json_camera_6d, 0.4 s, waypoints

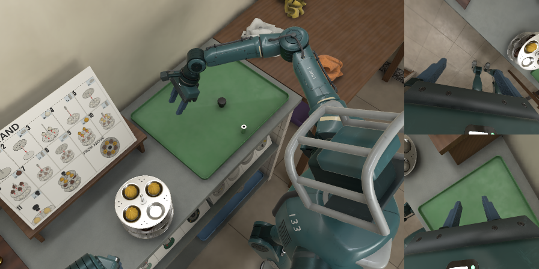R -92 -102 1404, -36 63 69, -47 -76 45, 47. L -219 371 932, 1 52 86, 28 -82 49, 110. Base. Camera 1292, -1 -52 -86
{"right": {"position": [-0.092, -0.102, 1.404], "rotation": [-0.809, 0.162, -0.565, -0.467, -0.761, 0.451], "gripper": 0.047}, "left": {"position": [-0.219, 0.371, 0.932], "rotation": [-0.959, -0.241, 0.151, 0.284, -0.822, 0.493], "gripper": 0.110}, "base": [0.000, 0.000, 0.000]}

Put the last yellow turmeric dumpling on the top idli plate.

{"right": {"position": [-0.035, -0.195, 1.481], "rotation": [-0.888, -0.213, -0.407, -0.029, -0.858, 0.512], "gripper": 0.047}, "left": {"position": [-0.219, 0.371, 0.932], "rotation": [-0.959, -0.241, 0.151, 0.284, -0.822, 0.493], "gripper": 0.110}, "base": [0.000, 0.000, 0.000]}
